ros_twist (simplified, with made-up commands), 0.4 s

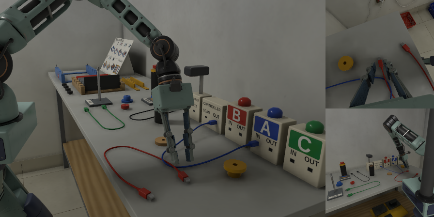R 507 -109 915, 8 -41 -91, -98 -20 0, 30. Base. Camera 330 -764 1244, 18 94 -29, 98 -19 0

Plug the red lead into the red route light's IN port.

twist: {linear: {x: 0.000, y: -0.001, z: -0.070}, angular: {x: 0.01, y: 0.01, z: 0.09}}
gripper: {position: 0.030}
cmd_vel: {linear: {x: 0.000, y: 0.000}, angular: {z: 0.000}}
